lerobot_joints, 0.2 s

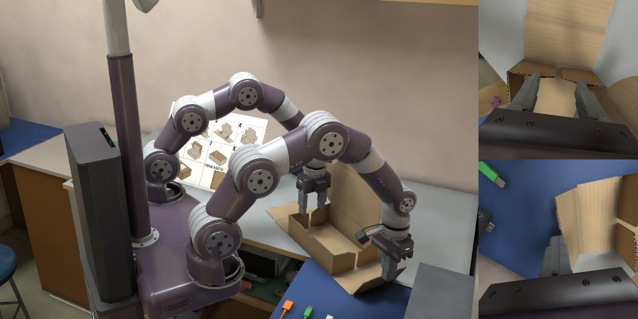R joints 13 33 22 84 -1 40 -12, 493 -290 79, 1 -1 -100, 0 100 -1, 0. L joints -17 35 21 80 -1 44 -73, 494 57 84, 0 1 -100, 100 0 0, 59. Torso joints 664. Camera -271 -989 874, 40 81 -44, 90 -44 -1
{"right_j1.pos": 12.6, "right_j2.pos": 33.3, "right_j3.pos": 21.5, "right_j4.pos": 84.0, "right_j5.pos": -1.1, "right_j6.pos": 40.2, "right_j7.pos": -11.7, "right_grip.pos": 0, "left_j1.pos": -16.9, "left_j2.pos": 34.8, "left_j3.pos": 21.0, "left_j4.pos": 80.4, "left_j5.pos": -0.7, "left_j6.pos": 43.7, "left_j7.pos": -72.7, "left_grip.pos": 62, "t1.pos": 664.1}

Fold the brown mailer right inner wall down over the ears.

{"right_j1.pos": 9.6, "right_j2.pos": 33.0, "right_j3.pos": 22.0, "right_j4.pos": 84.7, "right_j5.pos": -0.2, "right_j6.pos": 39.7, "right_j7.pos": -9.4, "right_grip.pos": 0, "left_j1.pos": -16.8, "left_j2.pos": 35.4, "left_j3.pos": 21.5, "left_j4.pos": 80.5, "left_j5.pos": -0.3, "left_j6.pos": 43.0, "left_j7.pos": -73.1, "left_grip.pos": 63, "t1.pos": 662.9}
